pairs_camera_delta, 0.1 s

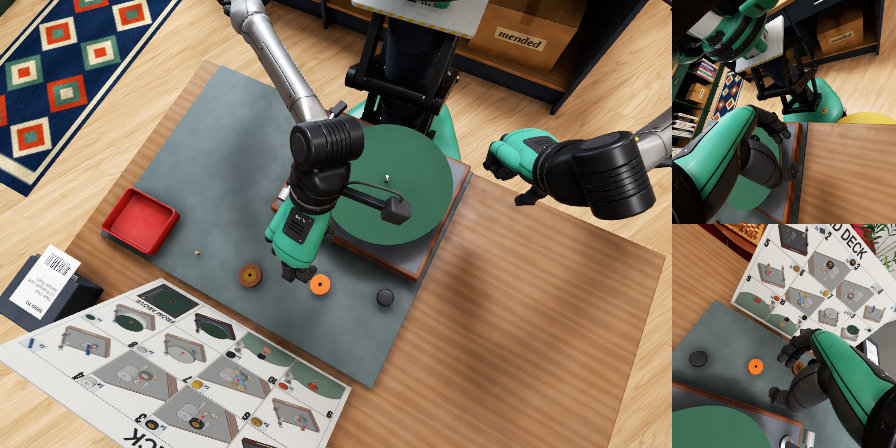R -29 43 597, 14 19 97, -56 83 -8, 38, tips 15 21 124, 23 74 125, 7 74 125, -10 40 66, -21 39 59. L 266 -59 574, 7 41 91, 13 90 -42, 36, tips 15 -22 124, 23 -73 125, 6 -73 125, -10 -40 66, -21 -39 59. Base. Camera 1588, -6 -30 -95

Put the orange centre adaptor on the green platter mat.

R: position x=-4 y=+19 z=+11 rotation rx=-5.1 ry=-4.3 rz=-3.5 grip=+5 thumb thumb_x=+0 thumb_y=-4 thumb_z=+1 index index_x=+0 index_y=+2 index_z=+0 middle middle_x=+0 middle_y=+2 middle_z=+0 ring ring_x=+0 ring_y=+0 ring_z=+1 little little_x=+0 little_y=+0 little_z=+1 | L: position x=+9 y=+25 z=-11 rotation rx=+2.9 ry=-5.8 rz=-14.1 grip=+6 thumb thumb_x=+0 thumb_y=+4 thumb_z=+1 index index_x=+0 index_y=-2 index_z=+0 middle middle_x=+0 middle_y=-2 middle_z=+0 ring ring_x=+0 ring_y=-1 ring_z=+1 little little_x=+0 little_y=+0 little_z=+1 | base forward=+0 left=+0 turn_left=+0.0
